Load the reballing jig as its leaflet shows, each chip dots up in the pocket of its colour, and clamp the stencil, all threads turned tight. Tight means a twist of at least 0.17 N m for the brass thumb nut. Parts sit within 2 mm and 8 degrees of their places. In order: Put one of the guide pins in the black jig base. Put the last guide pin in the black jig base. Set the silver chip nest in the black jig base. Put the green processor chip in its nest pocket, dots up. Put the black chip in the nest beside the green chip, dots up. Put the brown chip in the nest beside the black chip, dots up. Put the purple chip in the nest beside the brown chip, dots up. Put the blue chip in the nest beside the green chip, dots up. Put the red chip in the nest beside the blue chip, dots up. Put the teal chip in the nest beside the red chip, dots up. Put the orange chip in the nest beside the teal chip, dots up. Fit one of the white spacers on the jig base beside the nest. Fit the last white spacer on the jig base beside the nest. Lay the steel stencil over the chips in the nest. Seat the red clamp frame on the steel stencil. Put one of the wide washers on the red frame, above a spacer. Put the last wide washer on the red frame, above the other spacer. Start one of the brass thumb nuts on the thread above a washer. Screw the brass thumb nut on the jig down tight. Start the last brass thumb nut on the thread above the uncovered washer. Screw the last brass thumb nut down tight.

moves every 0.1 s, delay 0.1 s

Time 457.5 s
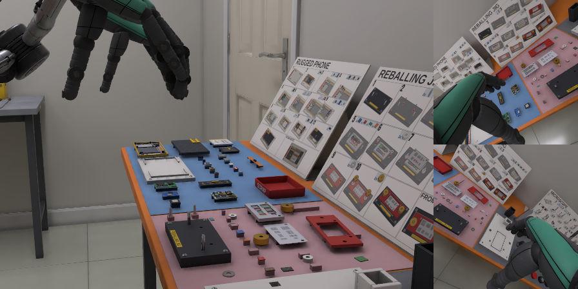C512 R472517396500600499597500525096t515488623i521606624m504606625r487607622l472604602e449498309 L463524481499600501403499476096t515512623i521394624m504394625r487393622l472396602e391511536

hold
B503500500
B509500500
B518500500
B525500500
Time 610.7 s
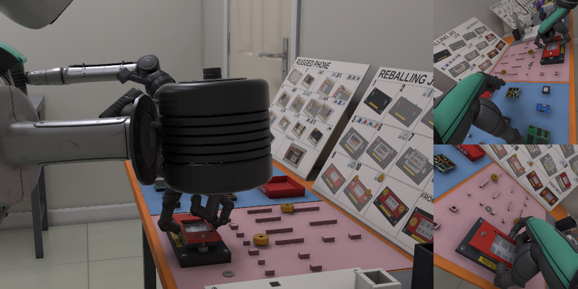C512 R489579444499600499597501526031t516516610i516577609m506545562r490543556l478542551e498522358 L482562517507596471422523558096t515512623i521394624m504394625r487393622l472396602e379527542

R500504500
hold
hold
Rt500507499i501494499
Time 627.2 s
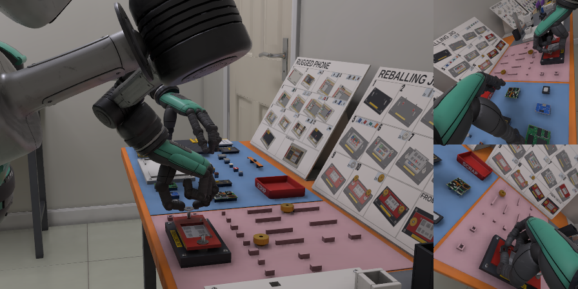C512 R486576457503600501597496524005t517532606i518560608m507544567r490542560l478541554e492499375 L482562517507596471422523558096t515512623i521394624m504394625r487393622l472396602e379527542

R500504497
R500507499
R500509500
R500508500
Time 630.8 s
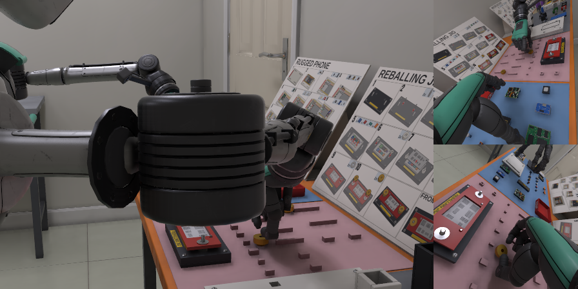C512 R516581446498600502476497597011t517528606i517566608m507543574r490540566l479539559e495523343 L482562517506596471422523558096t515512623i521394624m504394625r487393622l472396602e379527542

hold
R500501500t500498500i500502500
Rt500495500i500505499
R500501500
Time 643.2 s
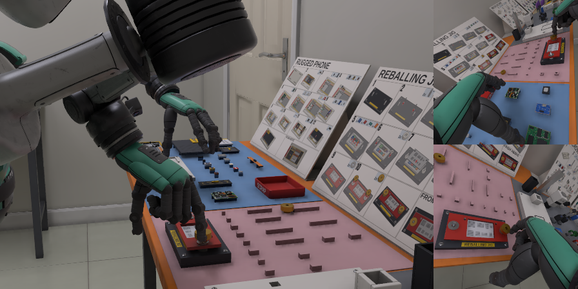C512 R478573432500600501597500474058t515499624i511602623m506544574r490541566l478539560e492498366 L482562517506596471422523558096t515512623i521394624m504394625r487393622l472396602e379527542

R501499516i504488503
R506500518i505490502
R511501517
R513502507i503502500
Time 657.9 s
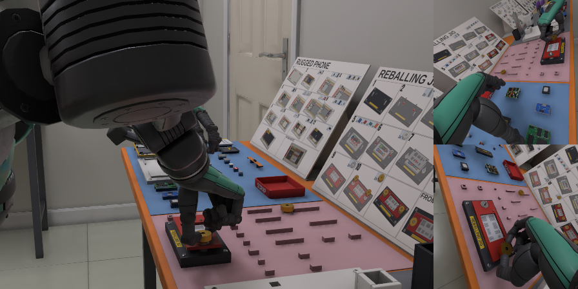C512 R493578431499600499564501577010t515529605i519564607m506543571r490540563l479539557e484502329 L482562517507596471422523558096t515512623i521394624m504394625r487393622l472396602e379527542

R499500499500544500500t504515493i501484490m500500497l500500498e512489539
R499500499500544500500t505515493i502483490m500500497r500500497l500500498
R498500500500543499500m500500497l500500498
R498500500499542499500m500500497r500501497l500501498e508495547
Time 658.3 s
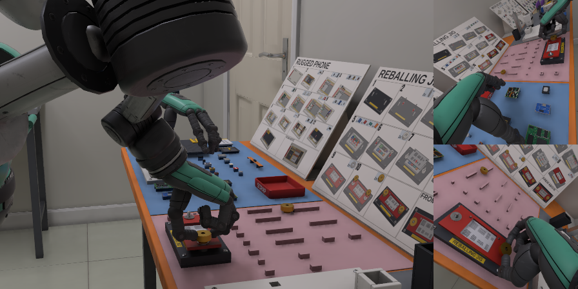C512 R492578430498600501597501524009t514530606i518564608m506543567r490540560l479540554e489498344 L482562517506596471422523558096t515512623i521394624m504394625r487393622l472396602e379527542

R499500500499531500500t507515492m500500497l500501498
R499500502499514500500
Ri503484491m500501498r499501498l500501498
hold
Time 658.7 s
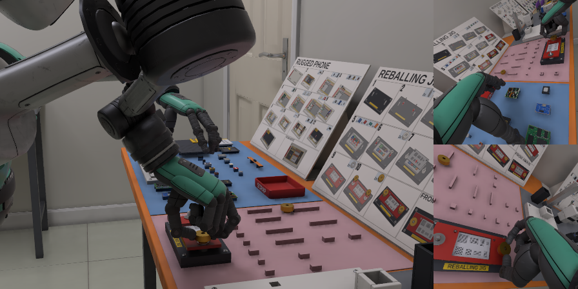C512 R492578430499600500599501489008t512530606i518564607m506543564r490541558l479541552e491497356 L482562517506596471422523558096t515512623i521394624m504394625r487393622l472396602e379527542

Rt508514495i501485492m500501499
Rt502506497i497492496r500500501l500500501
R500500504500499500500t499500500i498500500m500499501
R500501502500483500500t500498500i501501500
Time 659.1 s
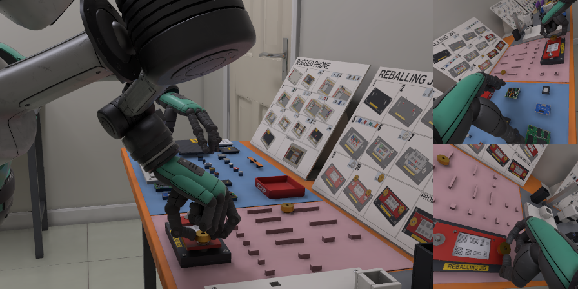C512 R492577430499600500599501489009t511531606i518564608m506544563r490541557l478541552e491497356 L482562517507596471422523558096t515512623i521394624m504394625r487393622l472396602e379527542

R501501502500461500500t501497501i501502500e494501463
R501500501500447500500t500496501i500502500
R500499500500444500500t500496500i500504500e486510443
R500500500501447500500t499496499
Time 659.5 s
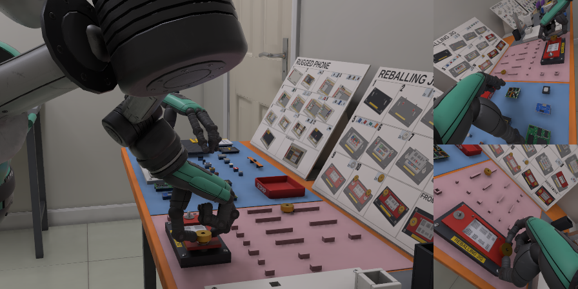C512 R492578431499600499589501545013t512527607i519566608m506543564r490541558l478541552e489498343 L482562517507595471422523558096t515512623i521394624m504394625r487393622l472396602e379527542

R501499500501453500500t500498499l501499500e485505465
R501499500501460500500t503499500i499501500m500500505r500500503l500500502e488499480
R501498501501475500500t504500500m500500506r500500504l501498505
Rt504500500m500500506r500499503l500499504
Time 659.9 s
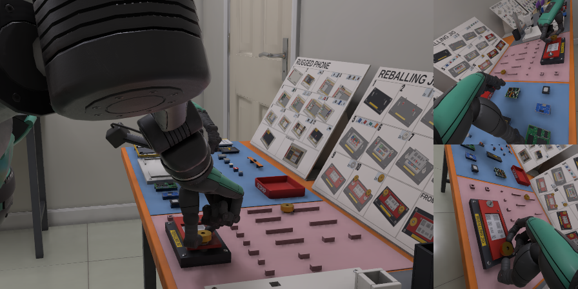C512 R493578431499600499543501590017t513524606i518569608m506543568r490541560l478541554e483500328 L482562517507596471422523558096t515512623i521394624m504394625r487393622l472396602e379527542

R500499500501498501500t503500500i499500500m500500506r500500502
Rr500500502l500500502
Rr500500502
R500500500t501503500i500497500m500501502r500499504l501499503
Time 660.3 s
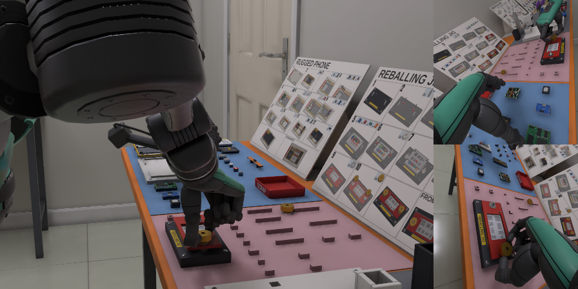C512 R493578431499600500541501591017t516524606i517569608m506543573r490541562l478540557e483501327 L482562517507596471422523558096t515512623i521394624m504394625r487393622l472396602e379527542

Rt501505500i500495500
hold
Ri501495500
Rt500498500i500499500
Rt500505497i501493496m500500498r500500499l500501499
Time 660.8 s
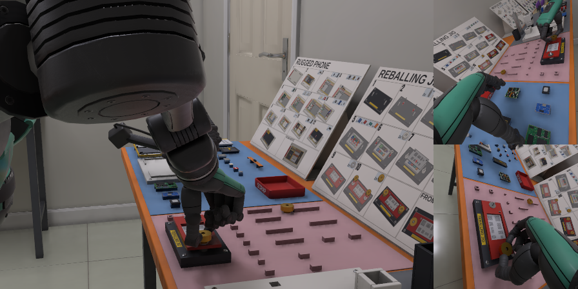C512 R493578431498600500541501591012t517528607i518565608m506544575r490540566l479539560e483501327 L482562517507596471422523558096t515512623i521394624m504394625r487393622l472396602e379527542

R500500500500503500500t501512494i502487492m500500497r500500497l501500497
R499500499499517500500t502518492i504482489e505507503
R499500499499533500500t502516493i503484491m500500497r500500497l501500497
R499500499500541499500t504518493i504481491m500500497r500500497l501500497
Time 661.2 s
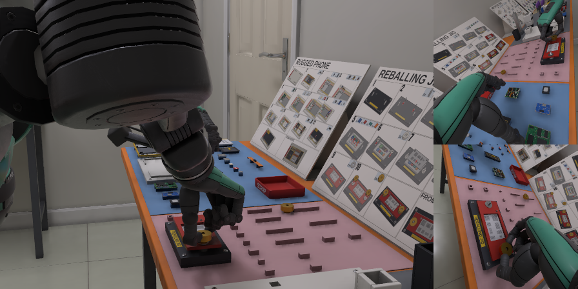C512 R492578431498600499556502583010t515529605i518564607m506544572r490540563l479539557e484502328 L482562517507596471422523558096t515512623i521394624m504394625r487393622l472396602e379527542

R500500498500543499500t506518492m500500497e512492532
R500500498500544500500m500500497r500500497l500500498
R500500497500544500500m500500497r500501497l500500498e511492543
R499501497500544500500
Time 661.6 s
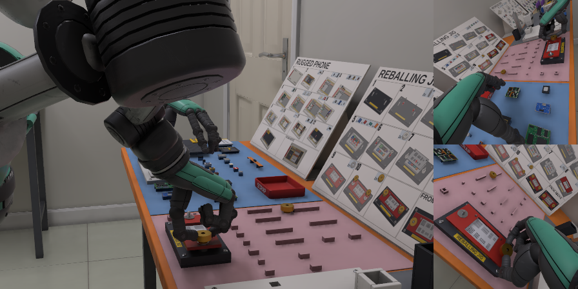C512 R492577431499600501594501535010t512529606i518564608m506544568r490540560l479539554e489500341 L482562518507595471422523558096t515512623i521394624m504394625r487393622l472396602e379527542

R499501497499541500500t509518490i504482489m500500497r500501498l500501498e507497543
R499501497499527500500
Rm500500497r499501498
hold
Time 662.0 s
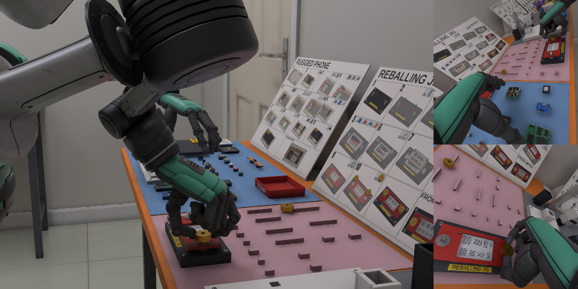C512 R492577432500600501600500490010t510529607i518564608m506544565r490541558l479540552e492498356 L482562518507595471422523558096t515512623i521394624m504394625r487393622l472396602e379527542

Rt512518490m500501498r500501499l500501499
hold
R499501495t506510496i501490495
Rt499500500i500499500m500499501l500499501
R499501495499489501500t500499500i500501500r499500500
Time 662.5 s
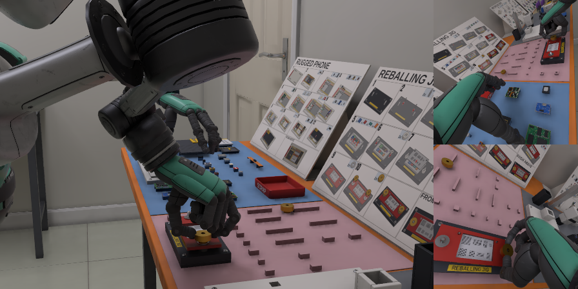C512 R492577432500600501600500490010t510529607i519564608m506545563r490542556l478541551e492499357 L482562518507595471422523558096t515512623i521394624m504394625r487393622l472396602e379527542

R500501495499467501500t499498500i499502500e494500464
R501501496500450501500t500497500i499503500e489505446
R501500499501444500500t499497500i499503500e485509442
R501499501501445500500t502497500i499504500m500500504r500500502l501500502
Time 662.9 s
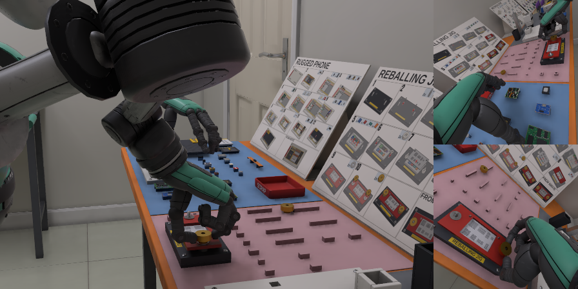C512 R493578430498600499591502541013t510527607i518566608m506544564r490542557l478540552e490499344 L482562517507596471422523558096t515512623i521394624m504394625r487393622l472396602e379527542

R500499501501450500500t505498500m500500506r500499506l501499504e484506463
R501499501501456500500t506499500i500502499m500499507l501500503
R501498501502472500500m500500506r500499503l500500505e493501488
R501498500502489500500t503500500m500500505r500500502
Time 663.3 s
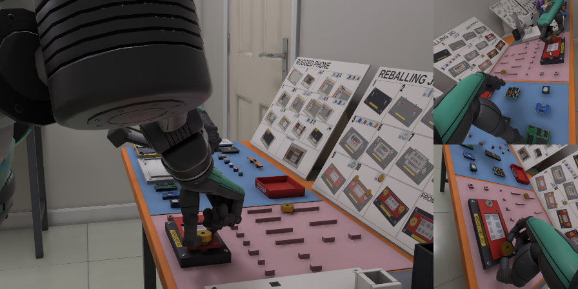C512 R493578431498600499546502589017t515524607i517570608m506543570r490541562l479539556e484502328 L482562517506596471422523558096t515512623i521394624m504394625r487393622l472396602e379527542

Rr500500502
R500500500
Rr500500502l501500501
Rr500500502
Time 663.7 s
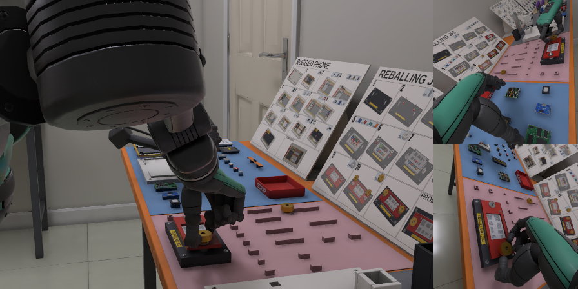C512 R493578431498600500542501591017t517524607i517570608m506543574r490541564l478539559e483502327 L482562517507596471422523558096t515512623i521394624m504394625r487393622l472396602e379527542

hold
R500499500
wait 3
Rt501505499i500495500
R500500500
R500500500500499500500i500495500
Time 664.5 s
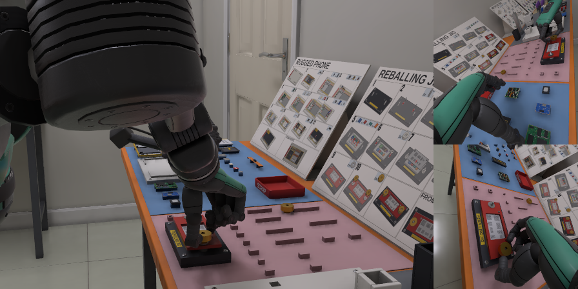C512 R493578431498600500542501591016t517525607i517569608m506543574r490541566l479539560e483502327 L482562517507596471422523558096t515512623i521394624m504394625r487393622l472396602e379527542

Rt500499500i501495500
Rt499497500i500498500
R500500500500503500500t500504498i501494497m500500499r500500499l500500499
R499500499499518500500t501513495i502488493m500500497r500500497l500500497
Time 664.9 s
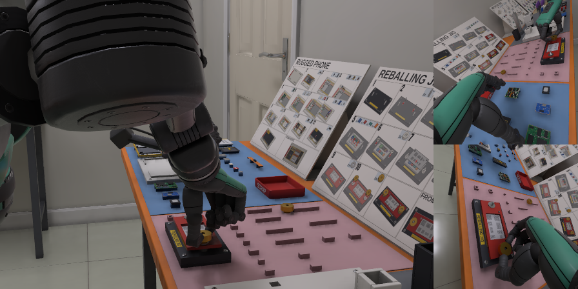C512 R493578431498600500541501591013t517526606i518564608m506543574r490541566l479539560e483502327 L482562517507596471422523558096t515512623i521394624m504394625r487393622l472396602e379527542

R498500498499533500500t502518492i503483490
R498499499500541499500m500500497r500500497e510493524
R498499499500543499500t505518492i504482490m500500497r500500497l501501498e511488534
R498500500500543499500m500500497l501501498
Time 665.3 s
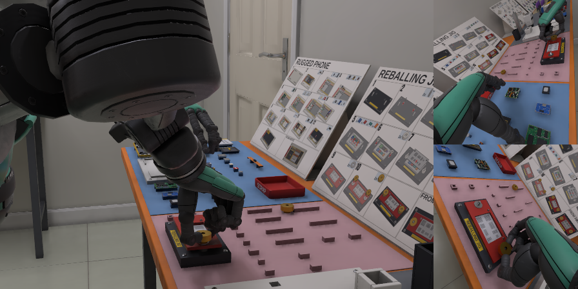C512 R493578430498600500573502568009t513529606i518563607m507543571r490540563l478539557e485501332 L482562517507596471422523558096t515512623i521394624m504394625r487393622l472396602e379527542

R497500501500543500500m500500497r500500497l501501498
R497500502500543500500i503483491m500500497r500501497l500500498e510494548
R497500502499541500500
R497500503499526499500t511517491m500500497r500501497l500500498
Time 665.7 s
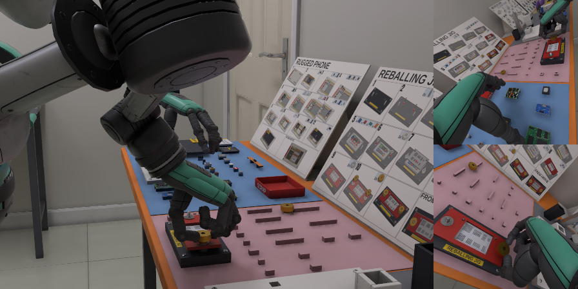C512 R493578429498600501599501512007t510531606i518561607m507543567r490541559l479540554e490497349 L482562517506596471422523558096t515512623i521394624m504394625r487393622l472396602e379527542

R497500505t509516491m500500497l500501498
hold
hold
Rt507511494i497487493m500501499r500501499
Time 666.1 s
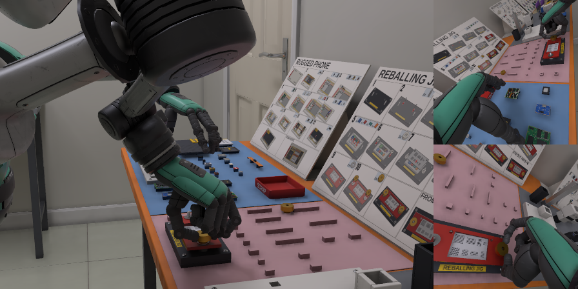C512 R493578429500600500599500488005t510533606i524562608m507544564r490541557l478541552e491497356 L482562517506596471422523558096t515512623i521394624m504394625r487393622l472396602e379527542

Rt502504498i498495498m500501500r500501500
Rt501499500i501500500m500500501r500500501
Rt502497501i503501500r500499501
Rt502496502i502502500
